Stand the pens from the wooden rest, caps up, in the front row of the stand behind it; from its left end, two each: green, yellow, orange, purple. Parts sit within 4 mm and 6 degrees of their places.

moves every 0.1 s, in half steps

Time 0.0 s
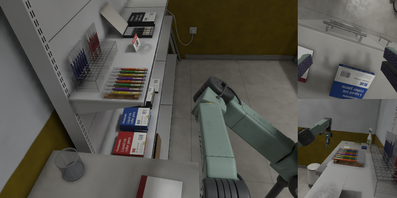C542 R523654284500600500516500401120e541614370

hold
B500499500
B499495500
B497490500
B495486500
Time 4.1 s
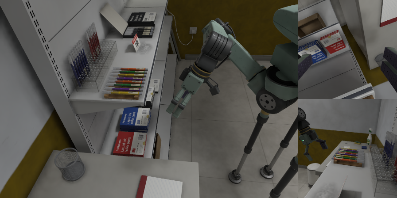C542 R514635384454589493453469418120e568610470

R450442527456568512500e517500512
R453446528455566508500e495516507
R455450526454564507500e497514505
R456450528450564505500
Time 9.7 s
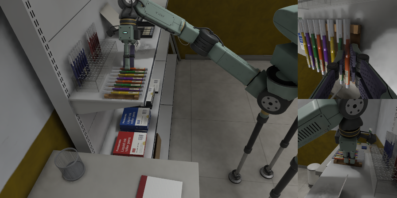C542 R470618428492585448512553584010e551615456

R484464493502500522500
R480454491505500535500
R476450489507500543500
R473450489507500546500
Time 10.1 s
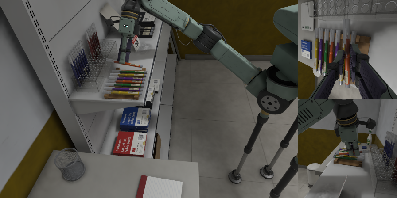C542 R465609426472583451500551586010e555612459

R468450490506500549500
R467454491505500550500
R468458490505500550500
R470460491506500549500
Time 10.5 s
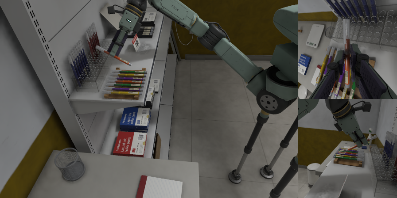C542 R458599423444569454482543588010e561614466

R471462493506500549500
R472468494506500549500
R475474495506498549500
R481478495506498549500
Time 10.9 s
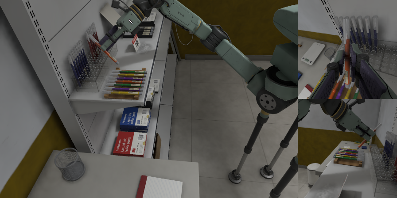C542 R452592422423547457468529590010e565620472

R485482497506500549500
R489488496505500547500
R492494496505498547500
R494498499505498545500
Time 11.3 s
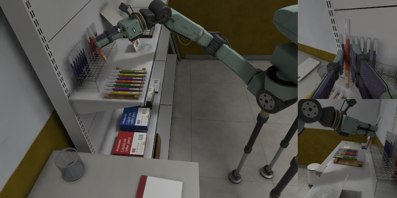C542 R450589421411519459460512591010e569632479

R496502498506500539500
R492508499502500524500
R487512500502500512500
R490512500
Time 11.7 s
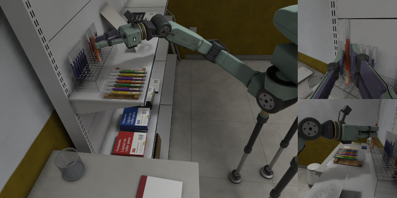C542 R448590421409501459459501591010e569641481

R496508501500500500500
R498504501
hold
hold
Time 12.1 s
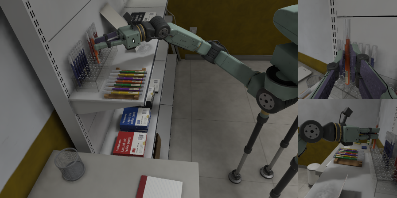C542 R447591421409501459459501591010e569642481

hold
R500502500
R500506497
R500508497
R500510500
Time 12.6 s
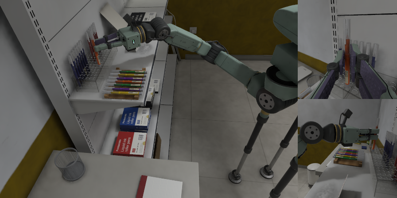C542 R447592420409501459459501591010e569643481

R500512500
R500512500
R500512500
R500512500
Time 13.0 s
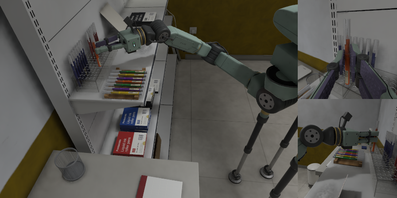C542 R447595421409501459459501591010e569645481

R500512500
R500512500
R500510500
R500510500
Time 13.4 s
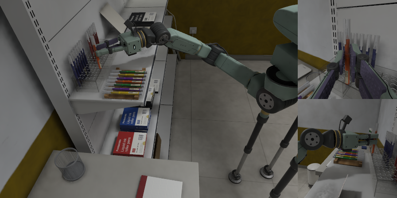C542 R447597421409501459459501591010e570646481

R500512500
R500510500
R500510500
R500512500
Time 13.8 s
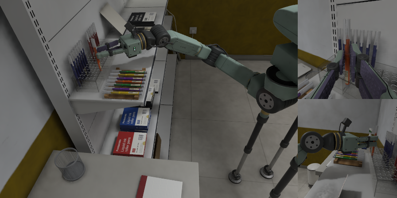C542 R447600421409501459459501591010e570648482

R500512500
R500512500
R500512500
R500510500
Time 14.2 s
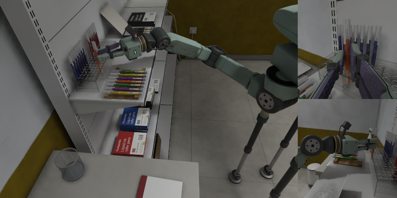C542 R447603421409501459459501591010e571650482

R500510500
R500512500
R500512500
R500512500
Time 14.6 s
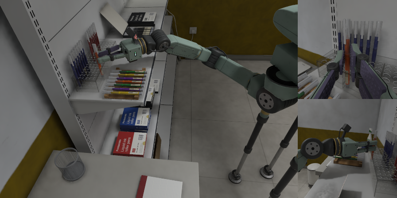C542 R447605421409501459459501591010e571652482

R500508500
R500506500
hold
hold
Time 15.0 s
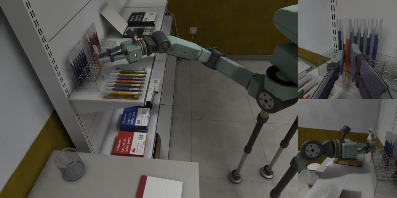C542 R447606421409501459459501591010e571653482

R499502498500500500510
R500502500500500500506
R500500500
hold
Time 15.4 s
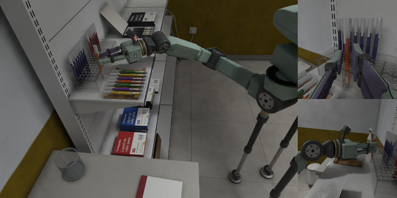C542 R447606421409501459459501591017e571653482

hold
R508500504
R518500509499500498500
R528500513498500488500
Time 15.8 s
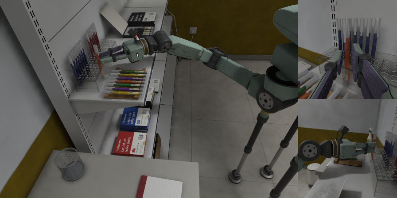C542 R450606422409502459459502591017e573653483

R538502515497500474500
R537502511495500463500
R528504509493500457500
R521504506493500454500
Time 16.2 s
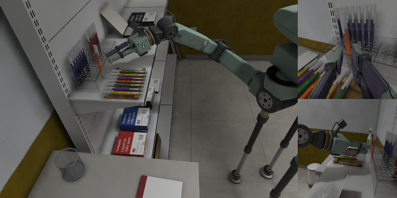C542 R457607424413526458462517591017e577644485

R522506505494500451500
R525506505494500451500
R523506507494500451500
R522508505494500451500
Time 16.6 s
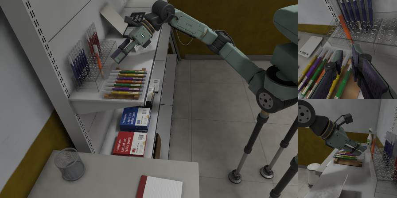C542 R462608426428554456471534589017e575630482

R520510502494500451500
R518510503494500451500
R518508503493500454500
R517508505493500454500
